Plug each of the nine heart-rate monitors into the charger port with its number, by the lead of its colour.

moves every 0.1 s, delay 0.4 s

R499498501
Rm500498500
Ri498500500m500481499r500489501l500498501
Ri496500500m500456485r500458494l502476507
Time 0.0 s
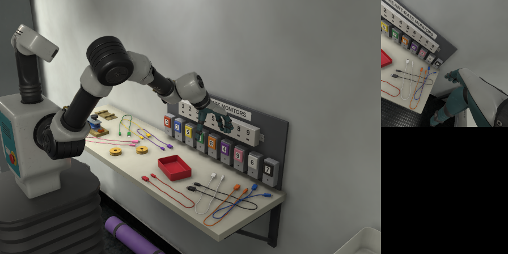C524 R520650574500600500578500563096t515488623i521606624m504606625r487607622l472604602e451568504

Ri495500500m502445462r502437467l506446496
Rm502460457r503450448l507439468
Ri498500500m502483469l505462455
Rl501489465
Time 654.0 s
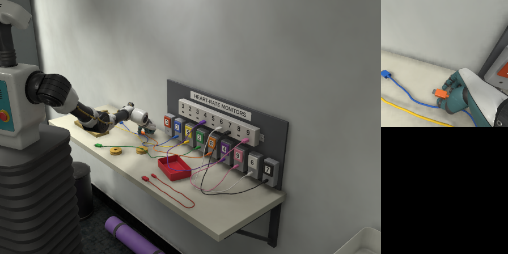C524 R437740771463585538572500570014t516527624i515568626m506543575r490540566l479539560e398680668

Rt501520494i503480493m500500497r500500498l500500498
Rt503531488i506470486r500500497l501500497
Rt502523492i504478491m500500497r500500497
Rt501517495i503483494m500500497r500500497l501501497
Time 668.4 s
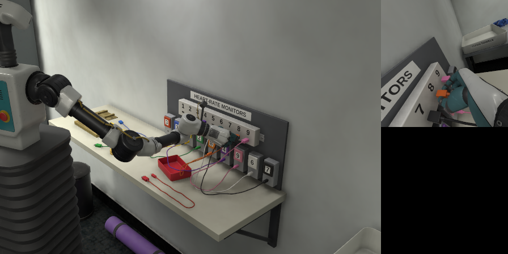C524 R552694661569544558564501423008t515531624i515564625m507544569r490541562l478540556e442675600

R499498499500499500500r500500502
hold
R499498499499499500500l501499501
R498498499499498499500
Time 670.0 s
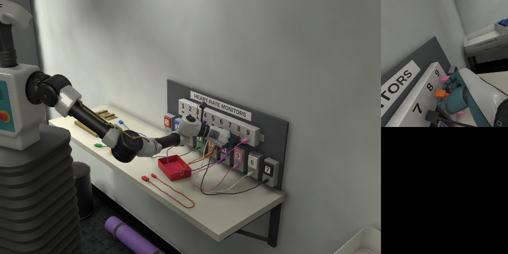C524 R551694660566544560567500426015t515526625i516568625m506543574r490540566l479539559e442674597

Rt500505500i500496500
Rt499500500i500496500
Rt500502499i500498499
Rt501516495i502486495m500500498r500500498l500500499
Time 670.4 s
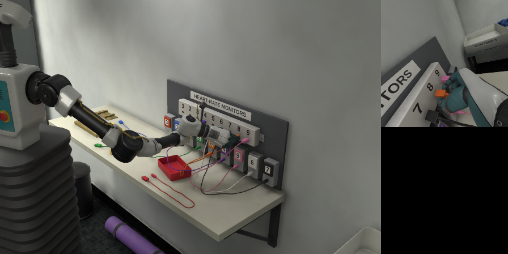C524 R551694660566544560567500426009t515530625i516565625m506543574r490540566l479539559e442674597

Rt503528490i504475490m500500497r500500497l500500497
Rt504534485i506470486m500500497l501500497
Ri506470486m500500497r500500497
Rm500500497r500500497l501501498
Rt504532485m500500497l500500498
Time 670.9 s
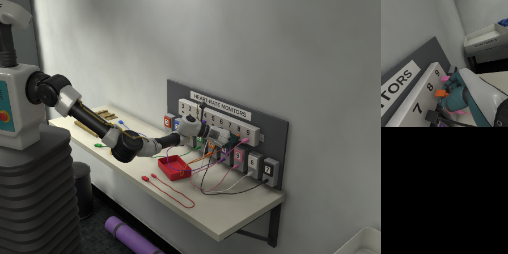C524 R551694660566544560567500426007t515532625i516563625m506543574r490540566l479539559e442674597

Rm500500497r500500497l500500498
Rm500500497l500500498
Rm500500497r500500497l500501498
R499498500
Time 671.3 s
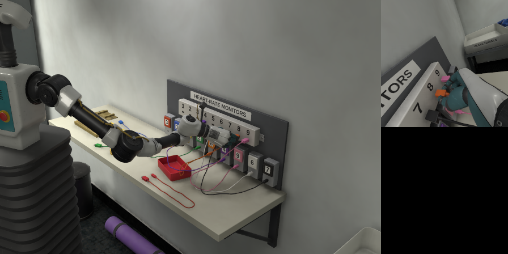C524 R551694660566544560567500426004t515534624i515561625m506544570r491540561l479540555e442674597

R500498501500502500500m500500497r499501498l500501498
R501497503501504500500
R502498504501505501500
R503498505501505501500m500501499r500502499l500501499
R504497505
R504496506501503500500
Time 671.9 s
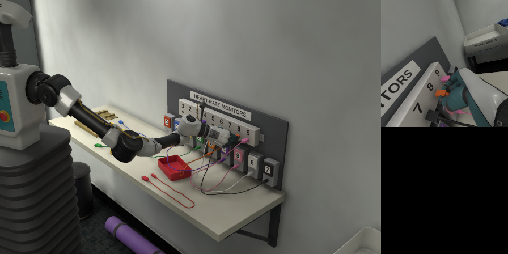C524 R551694660567544560566500425004t515534624i515562625m506544565r490540558l479540552e442674597

R504497506
R504500506
R504502506
R504503506500501500500
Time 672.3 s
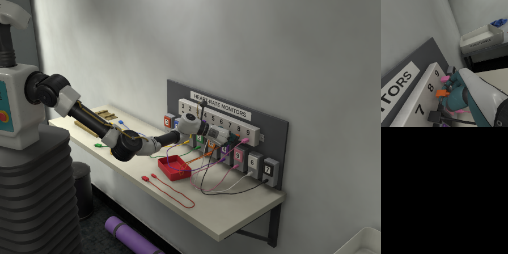C524 R551694660570544556562502421004t513535624i515562625m506545563r490542556l478541551e442676602

R504501506
R505499505
R506498505
R506496505
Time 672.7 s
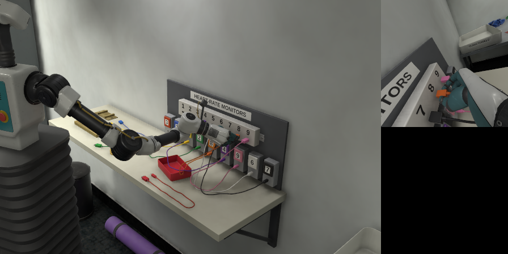C524 R552694661571544555560503420004t512535624i515562625m506545563r490542556l478542551e442677604

R506498504
R506500504
R506502504
R506503505
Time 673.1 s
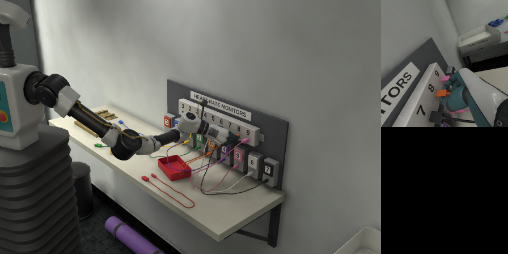C524 R552694661571545554560503420004t512535624i515562625m506545563r490542556l478542551e442677605

R505502505
R505500506
hold
hold
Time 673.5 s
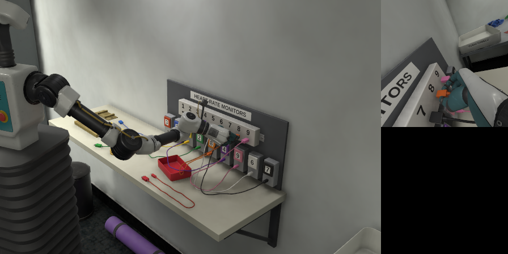C524 R552694661571545555560503420004t512534624i515562625m506545563r490542556l478542551e442677605

R505500505
R504500502499497499500
R502500500499494498500
R500500498499493498500
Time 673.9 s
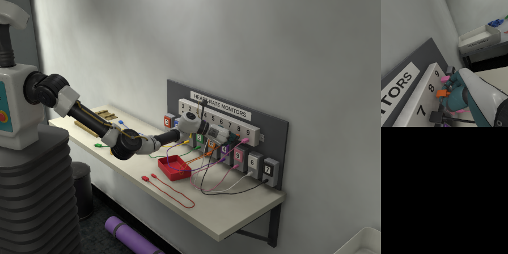C524 R552694661571545555560503420004t512535624i515562625m506545563r490542556l478542551e442677605

R498500497499494498500
R498500498499496499500
R497499498
hold
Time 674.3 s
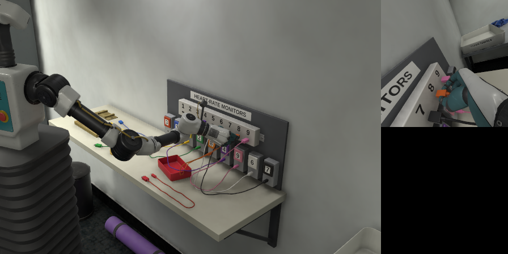C524 R551694660569544558564502423004t513534624i515562625m506545563r490542556l478542551e442676602

hold
hold
R499498499t503530487i505472487
R500498500499500500500t502518493i503483493m500499503r500499502l501499503
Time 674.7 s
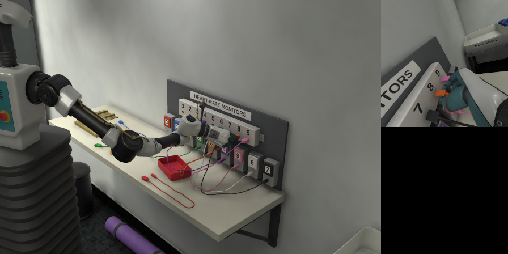C524 R551694660567544560567500426004t515534624i515561625m506545563r490542556l478542551e443674597

R499496500498500502500t500501499i500499499m500500506r500498507l501498507
R499495499496500504500t500492500i499507500m500499510r500499506l500498505
R498493499495500505500t500491500i499507501r500499503
R498493499495500505500t500492500i499506501r500500502l500500502
R497493499495500505500t500497500i500502500m500500502r500500502
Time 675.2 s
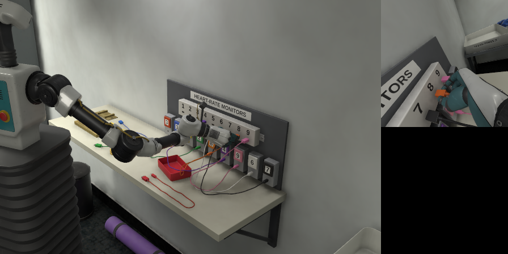C524 R551694660567545560567500426005t515533624i516561625m506544564r490542558l479541552e443674597

R497493499495500506500r500500502
R498493500495500506500t500501500i500499500r500500502l500500502
R499493500495500505500r500500502
R498494500495500505500
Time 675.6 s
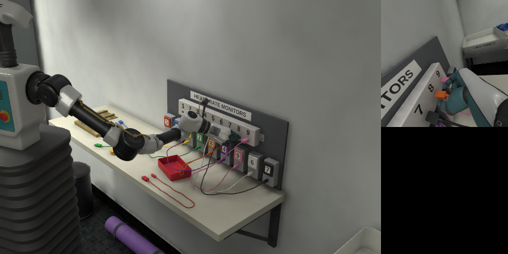C524 R551693659563553557567500426017t515524624i515569626m506543573r490540563l478539557e444672597

R498493499495500505500l501500500
R497492498494500506500
R496491496494500507500
R494487494493500507500
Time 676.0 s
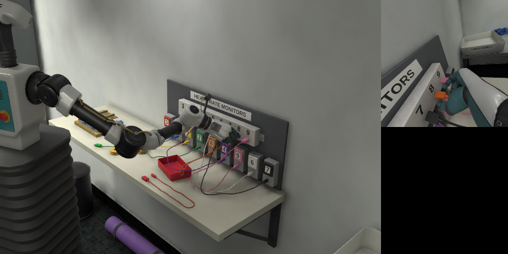C524 R551691659559561553567500426016t515525624i515569625m507543574r490540566l478539559e445670598

R493484490493500508500
R492482488492500509500
R491483488492500509500
R491484489492500508500
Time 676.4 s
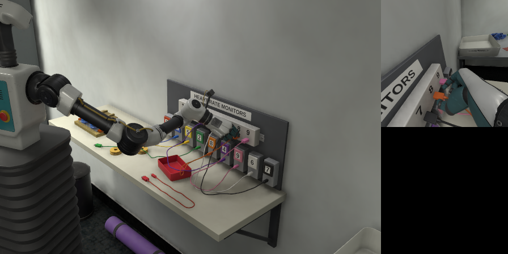C524 R550689658553570548567500426016t515525624i515569626m507543574r490541566l479539559e447668600

R493486490493500507500
R495490494
hold
hold
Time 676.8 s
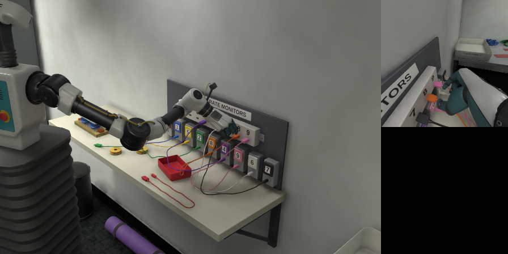C524 R547683653544581540567500426016t515525624i515569626m507543574r490541566l479539559e450662597

R499499499
hold
R495495500498499500500t500499500i500502500
R488490503494498500500
R478486508490496501500i500501500
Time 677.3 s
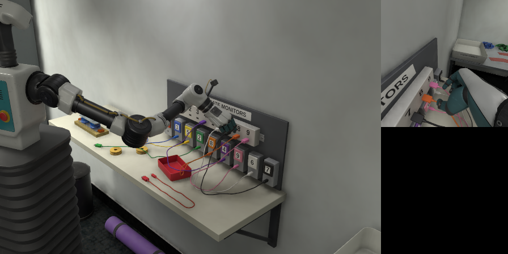C524 R545681651540584536567500426016t515525624i515569626m507543574r490541566l479539559e452658597

R468486516487493503500
R462491524488489504500
R462500531492485506500
R465507534495482507500
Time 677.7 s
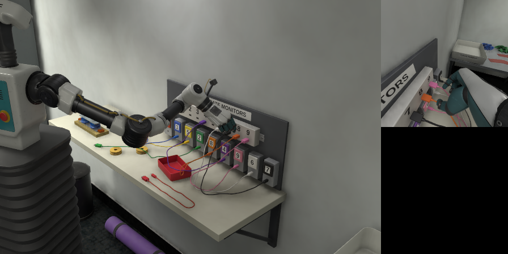C524 R544680651539586533568498426017t515524624i515570626m507543574r490541566l479539559e452658596

R468510534497481507500
R471509531498481506500
R472506529498480505500
R473503526498479504500
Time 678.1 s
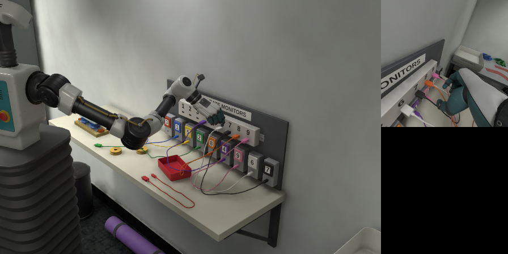C524 R530677660531592525578491438018t515524624i515570626m507543574r490541566l479539559e450664602

R473502524498479504500
R473502522498480504500
R473502521498480504500
R473503519498480503500
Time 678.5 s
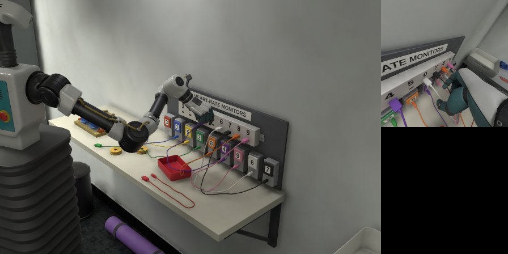C524 R518681672516595527592496461018t515524624i515570626m507543574r490541566l479539559e447669606

R472503518498480503500
R470503517498479503500
R469502516498479502500
R469501515498479501500
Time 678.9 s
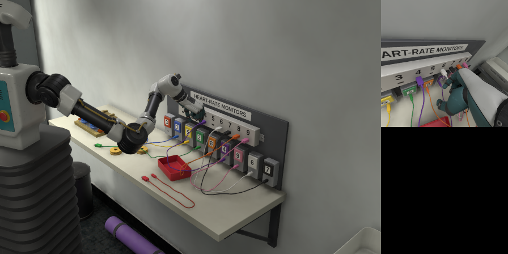C524 R507683682503596527599501488018t515524624i515570626m507543574r490541566l479539559e446671606

R469500514498480501500
R469499511498480500500
R469498509498480499500
R470496507499479497500
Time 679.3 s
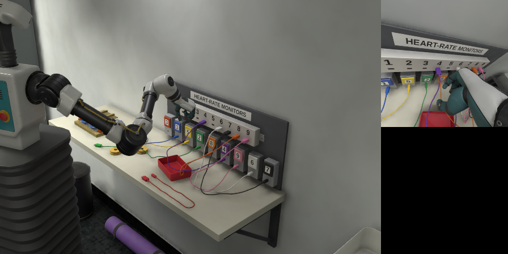C524 R497684688493597524599504513018t515524624i515570626m507543574r490541566l479539559e445672605

R470495507499479497500
R470495507500480496500
R468497508501480496500
R468498509503480497500
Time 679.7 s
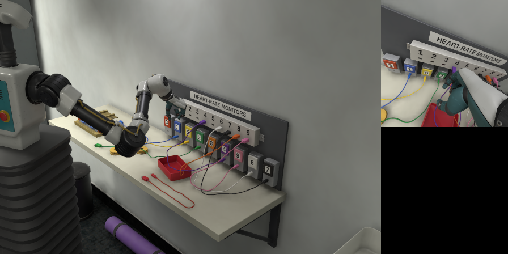C524 R483685693487598517590505543018t515524624i515570626m507543574r490541566l479539559e444673605

R468499510505481498500
R472500511506484498500
R477501510506487499500
R484500507504492500500
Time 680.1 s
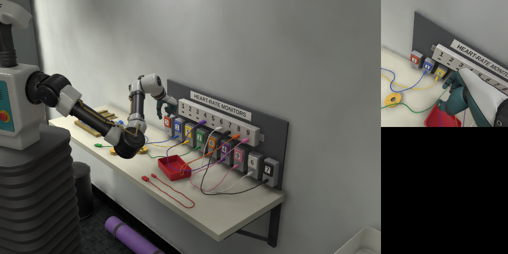C524 R472684696488598513574500567018t515524624i515570626m507543574r490541566l479539559e444673602

R492499504502496500500
R497499502
hold
hold
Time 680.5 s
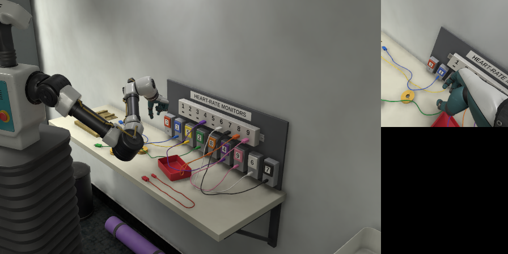C524 R461684700487598517557493582018t515524624i515570626m507543574r490541566l479539559e443674599

hold
hold
hold
R499499502
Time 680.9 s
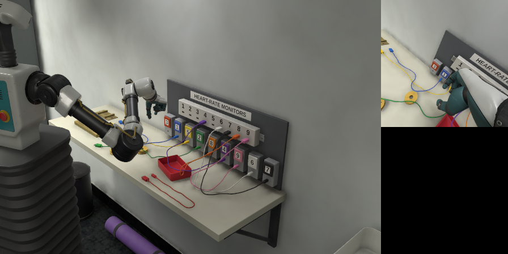C524 R459685700487597518554492584018t515524624i515570626m507543574r490541566l479539559e443674598

hold
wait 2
B501501500
B504507500
R498498501 B509518500
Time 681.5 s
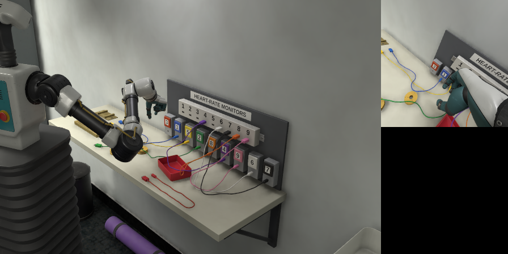C524 R459685701487597518554492584018t515524624i515570626m507543574r490541566l479539559e442675599

B515532499
B521544499
B526553499
B528557499
B528557499
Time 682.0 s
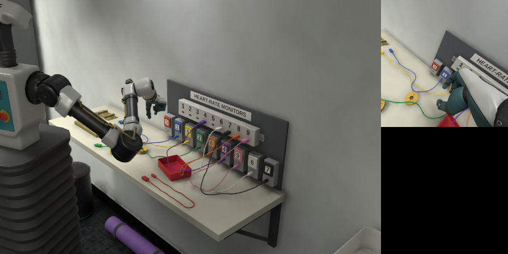C524 R458685702486597519554492584018t515524624i515570626m507543574r490541566l479539559e440675602

B526553499
B524547499
B519537499
B512525500
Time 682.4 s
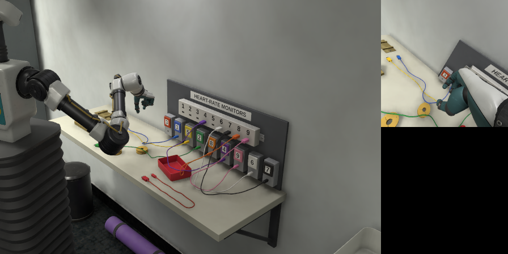C524 R441684719487597519554491584018t515524624i515570626m507543574r490541566l479539559e424676619

B505512500
hold
hold
hold
